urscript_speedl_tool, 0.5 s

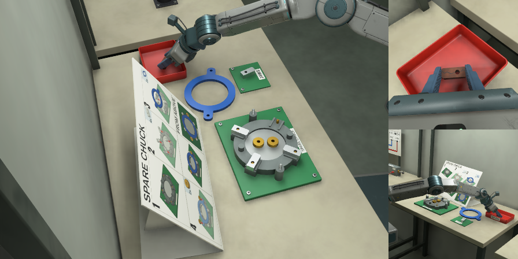R -152 911 1062, -66 71 27, 38 0 93, 45. Base. Camera 938, -5 77 64, 100 6 0

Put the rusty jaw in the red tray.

speedl(in_tool([-0.007, 0.000, 0.004, 0.00, -0.01, 0.00]), a=5)
rq_move(110)
set_base([0.000, 0.000, 0.000])
